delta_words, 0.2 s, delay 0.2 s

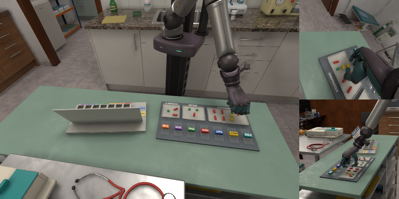R 378 560 486, 0 100 0, 42 0 -91, 12, tips 17 28 107, 17 66 108, 6 43 74, -10 41 66, -21 39 59. Base. Camera 1414, -3 69 72, 100 4 0

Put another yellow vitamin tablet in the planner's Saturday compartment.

R right 1 down 9 tipaway 0 close 1t500500500i500500500m500500500r500500500l499500500 B500500500
